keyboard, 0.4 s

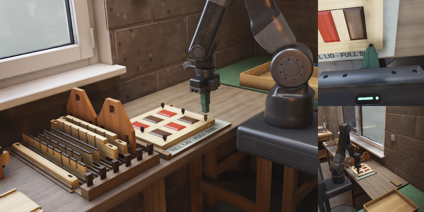R 136 481 1245, 0 100 0, 70 0 71, 0. Base. Camera 1359, -2 35 94, 100 6 0

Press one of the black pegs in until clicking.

> d1 f12 w1
